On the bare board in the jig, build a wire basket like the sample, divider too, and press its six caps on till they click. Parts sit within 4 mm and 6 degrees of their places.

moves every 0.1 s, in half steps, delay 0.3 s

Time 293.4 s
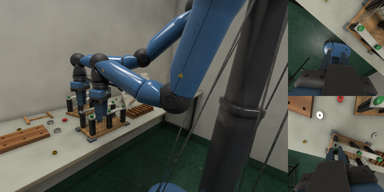C517 R419571418500600500518500598017e498504429 L457569381500600500519500598032e524528342

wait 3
R500506500
R499512498
R499518498
R501524498
R499524498
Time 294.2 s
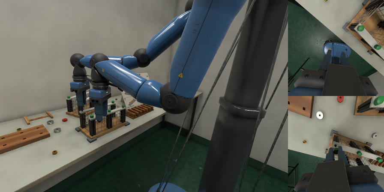C517 R419571418500600500518500598017e497503429 L457569381500600500519500598032e524528342

R500522500
R500518500
R500516500
R500512500
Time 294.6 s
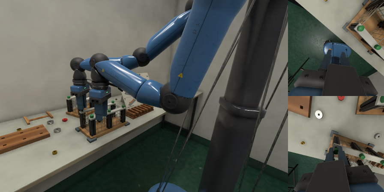C517 R418576418500600500518500598017e496502429 L457569381500600500519500598032e524528342

R502510499
hold
hold
R502508501
